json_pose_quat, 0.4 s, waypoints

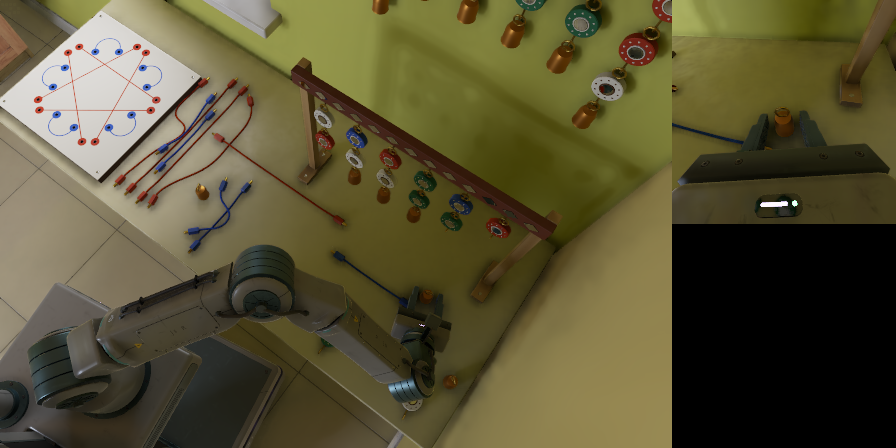R 499 -509 23, 86 13 -50, 14 -99 -1, 43. Base. Camera 188 -454 1131, 32 17 -93, 45 -90 -1
{"arm": {"position": [0.499, -0.509, 0.023], "rotation": [0.040, -0.865, -0.059, -0.497], "gripper": 0.043}, "base": [0.000, 0.000, 0.000]}

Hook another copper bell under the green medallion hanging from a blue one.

{"arm": {"position": [0.501, -0.509, 0.023], "rotation": [0.038, -0.865, -0.056, -0.498], "gripper": 0.023}}
